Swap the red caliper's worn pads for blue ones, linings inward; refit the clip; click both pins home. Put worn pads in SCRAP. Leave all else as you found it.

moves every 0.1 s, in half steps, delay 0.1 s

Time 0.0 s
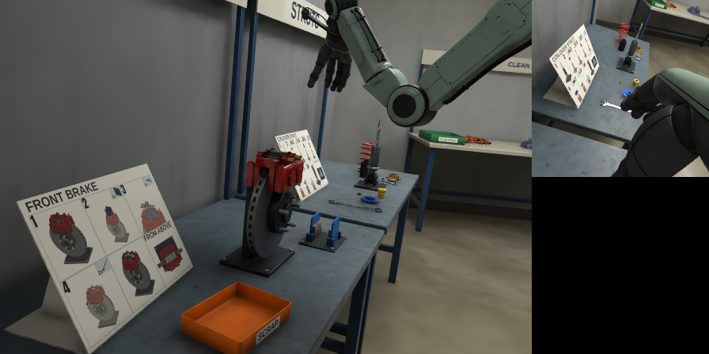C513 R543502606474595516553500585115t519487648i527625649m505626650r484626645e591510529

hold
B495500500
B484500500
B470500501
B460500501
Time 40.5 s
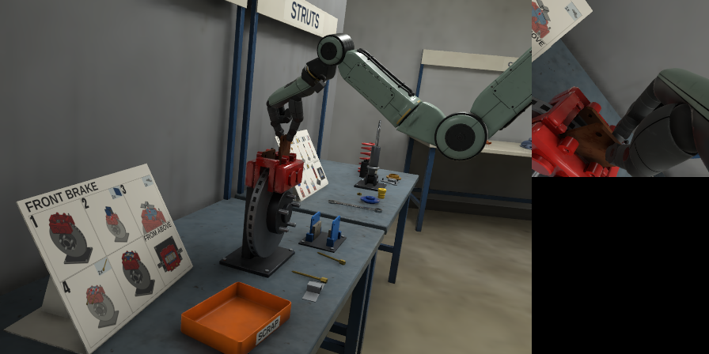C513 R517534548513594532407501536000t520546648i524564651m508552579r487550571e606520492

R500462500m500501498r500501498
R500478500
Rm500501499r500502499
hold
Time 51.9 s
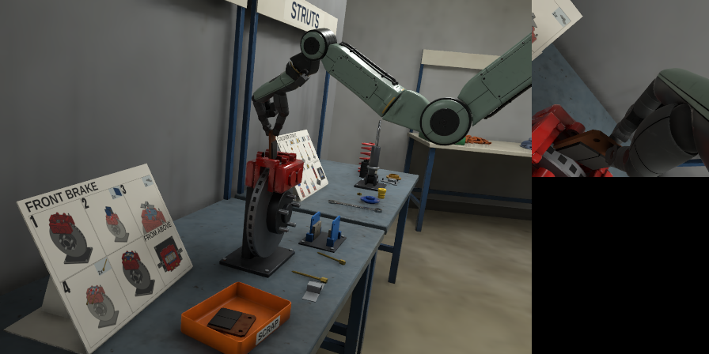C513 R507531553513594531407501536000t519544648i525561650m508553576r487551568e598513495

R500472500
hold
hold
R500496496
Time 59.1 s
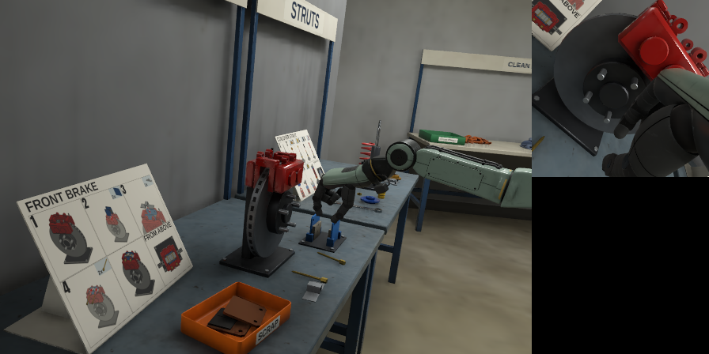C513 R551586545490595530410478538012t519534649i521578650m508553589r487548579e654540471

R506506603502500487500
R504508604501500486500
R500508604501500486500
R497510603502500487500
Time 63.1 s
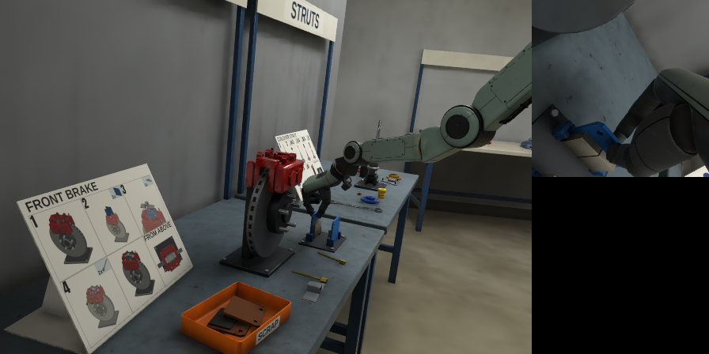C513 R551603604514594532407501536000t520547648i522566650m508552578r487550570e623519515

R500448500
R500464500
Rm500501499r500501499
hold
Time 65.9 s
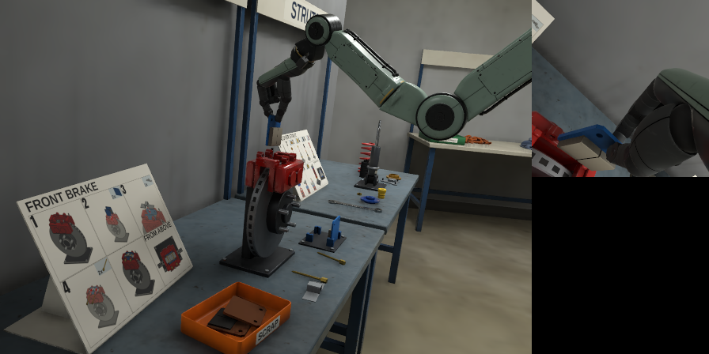C513 R508527554511596526411497546000t519547648i522566650m508554576r487551567e598513496

hold
hold
hold
R502502499498502501500
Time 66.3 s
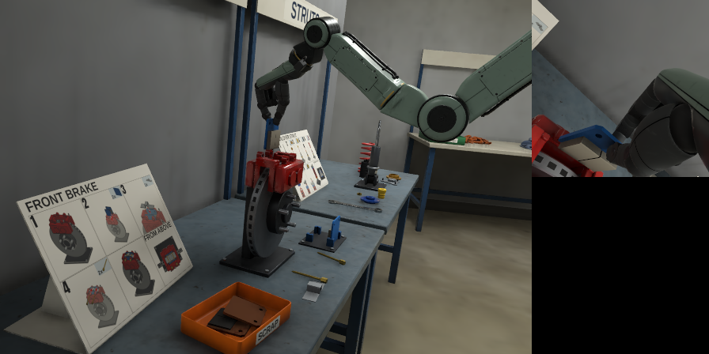C513 R507527553510596526411497546000t519547648i522566650m508554576r487551567e598513496

R503508498497502502500
R503510498497502502500
R502508499498504504500
R502510499
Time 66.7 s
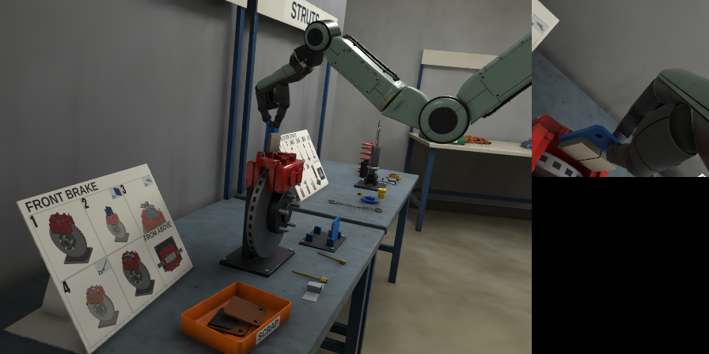C513 R508530553509597524413496548000t519547648i522566650m508554576r487551567e600514495

R502512499
R501508502
R502504503
R505500504
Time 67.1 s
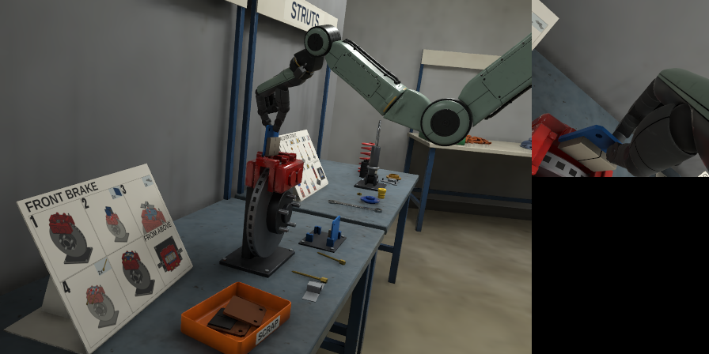C513 R508532553509597524413496549000t519547648i522566650m508554576r487551567e601515495

R505500504
R501504502502500499500
R498508497503500498500
R497510490507500496500
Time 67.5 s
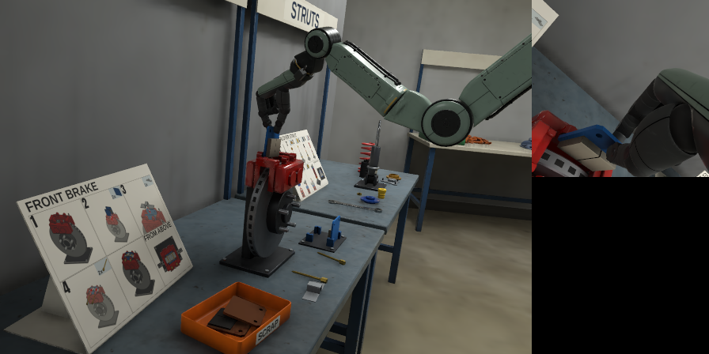C513 R508534554510596525413496549000t519547648i522566650m508554576r487551567e601515495

R493508488511500496500
R492506491510500497500
R491502496505500497500
R491500500
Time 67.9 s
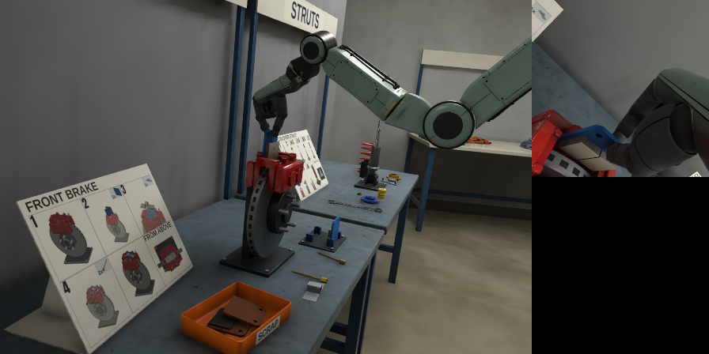C513 R507536552513594531413496548000t519547648i522566650m508554576r487551567e600516492

R495498503
R498500501
R500504500
R502506499
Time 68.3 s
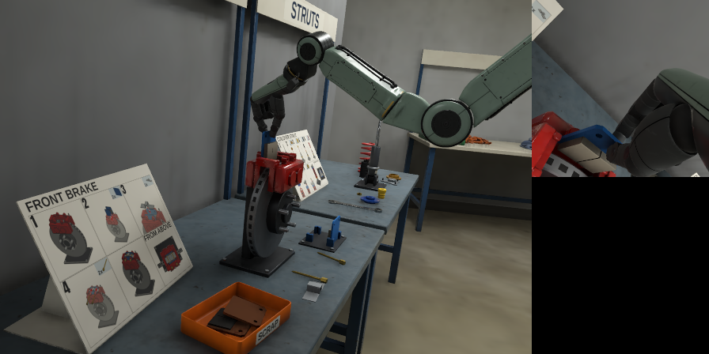C513 R506536553513594531413496548000t519547648i522566650m508554576r487551567e600515492

R503508498
hold
hold
hold
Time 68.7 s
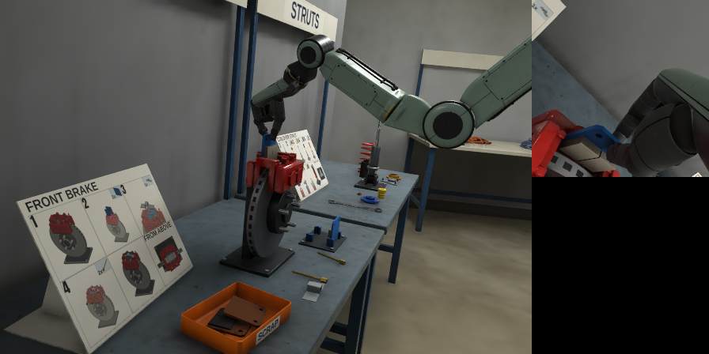C513 R506538553513594531413496548000t519547648i522566650m508554576r487551567e600516492

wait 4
R502496499
hold
hold
hold
R502510499501500502500
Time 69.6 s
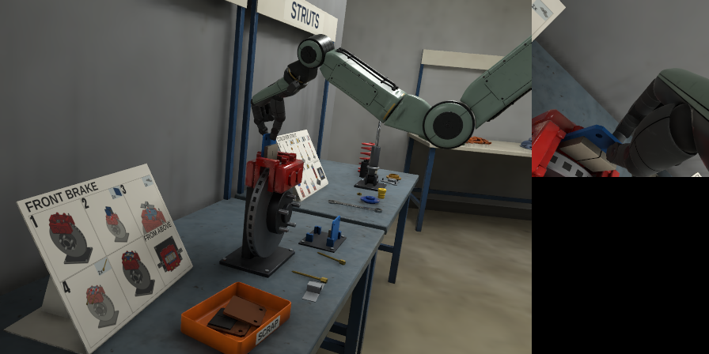C513 R506538553513594531413496548000t519547648i522566650m508554576r487551567e600516492

R504524500504498502500
R504532500
R502532499
R500530500
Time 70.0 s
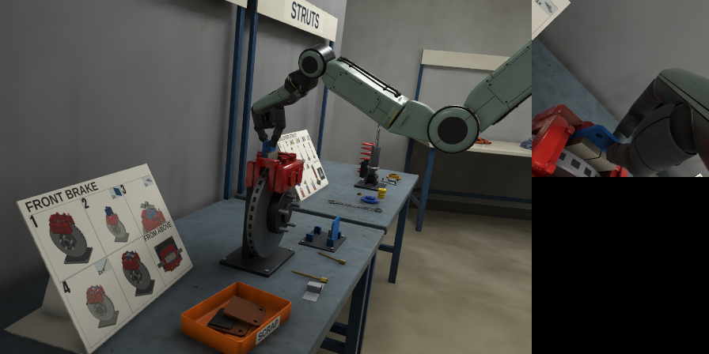C513 R507544553511594532412494548000t519547648i522566650m508554576r487551567e603518491

R501526497
R502520499
R502512499
R500504500
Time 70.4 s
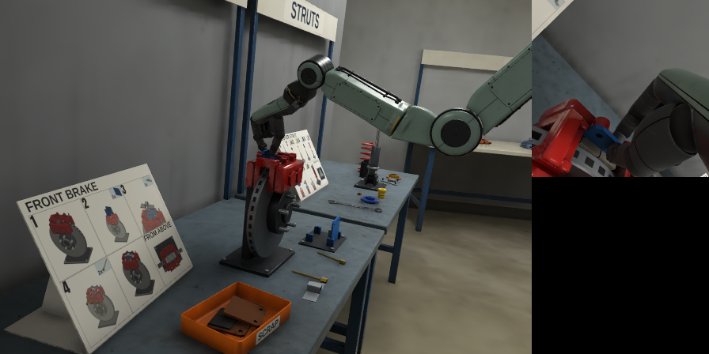C513 R507549553511594532412494548000t519547648i522566650m508554576r487551567e604520490

hold
hold
R502500499t503510497i502491497
Rt501503499i501497499
Rt500499500i500501500
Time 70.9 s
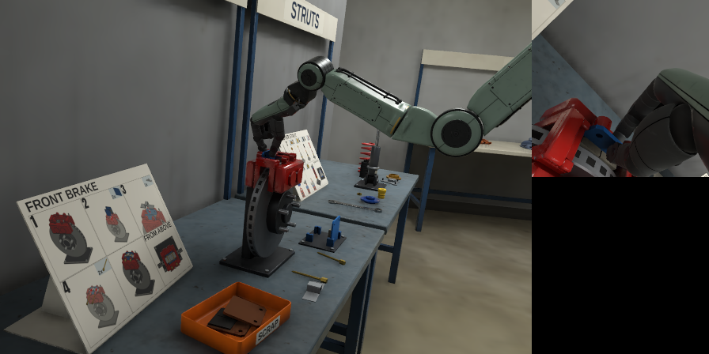C513 R507549553511594533412494548000t519547648i522567650m508554576r487551567e605520490

hold
Rt500499500i499500500
Rt500499500i499501500
R500500500t500497500i499503500
Rt500493500i499507499m500499503r500499504
Rt500491500i499509500m500500505r500499506
Rm500499509r500499506
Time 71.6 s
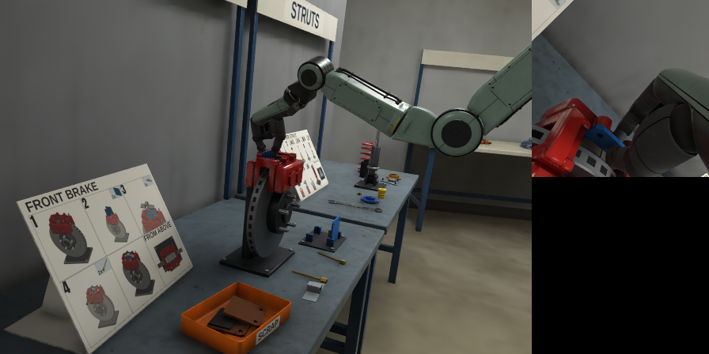C513 R507549552511594532412494548003t519541649i521572650m508553578r487551569e605520490

Rm499500506r500499507
Rm499501504r500499506
R500496500m500500503r500499505
R500478500m500500503
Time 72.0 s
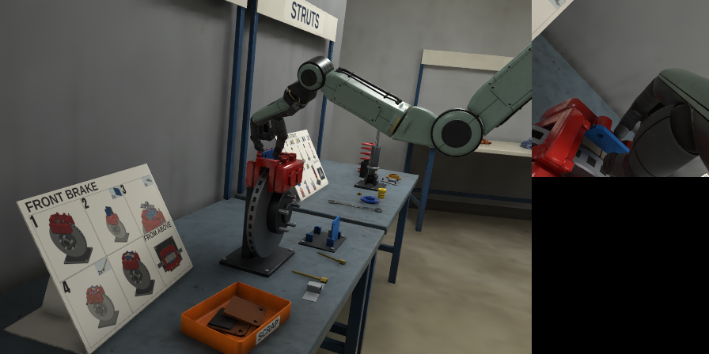C513 R507549552511594532412494548011t519536648i521578650m508554585r487549578e605520490

R504458502
R524448514499498498500m500500502
R549452530498496497500
R573474543499496498500m500500502
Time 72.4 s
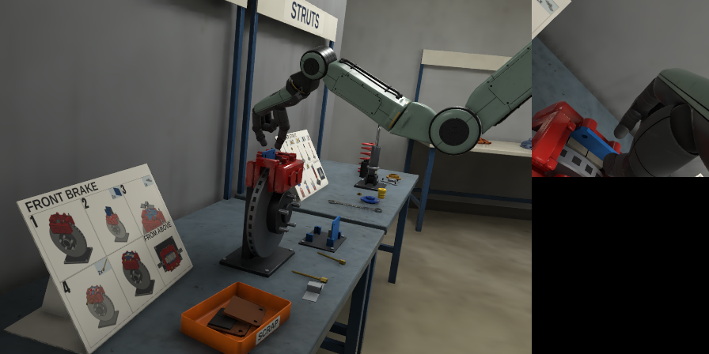C513 R510540555511594532412495547011t519535648i521578650m508553588r487549580e605519493

R588498553499496498500m500499501
R594512555498496497500
R592516556
R587526556498498497500
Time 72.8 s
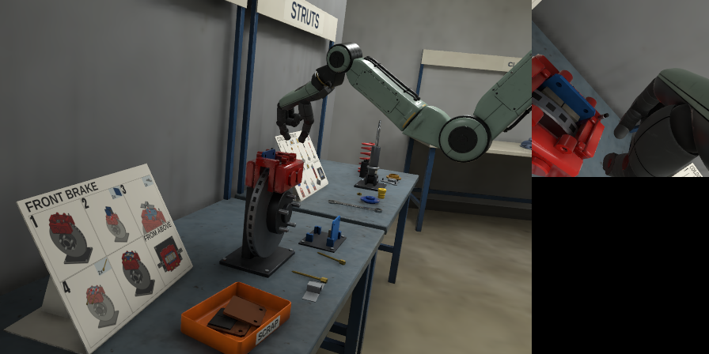C513 R529540566511594532410496544011t519535648i521578650m508552589r487549580e617525496

R584538554500496496500
R576552553501496497500
R568566551499496498500
R558578545
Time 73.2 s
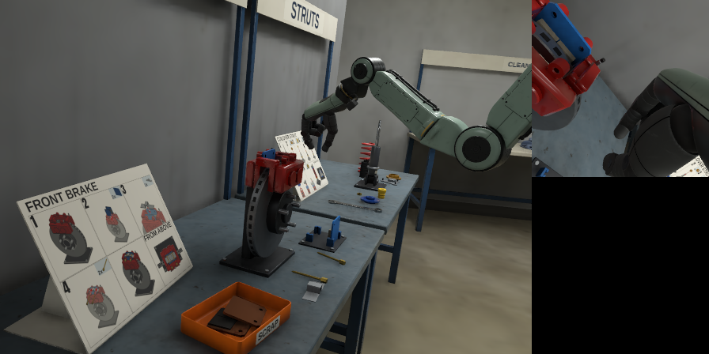C513 R546549578512594532409498541011t519535648i521578650m508552589r487549580e628529498

R551584540501498497500
R544590537501496497500
R540592537499496498500
R540594537499496498500
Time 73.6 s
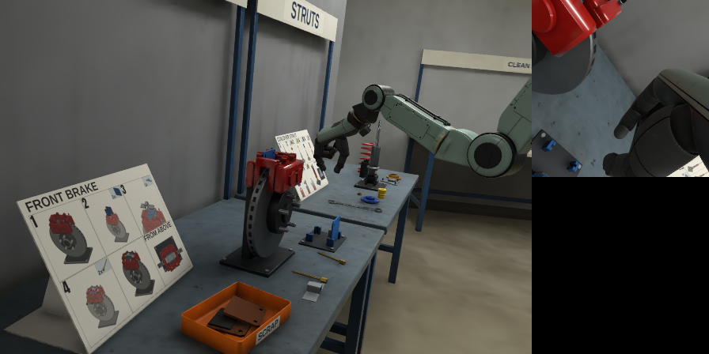C513 R557568587513594531408500539011t519535648i521578650m508552589r487549580e634531498

R539592535
R534590531502498499500
R528584525502498499500
R520572519502498499500
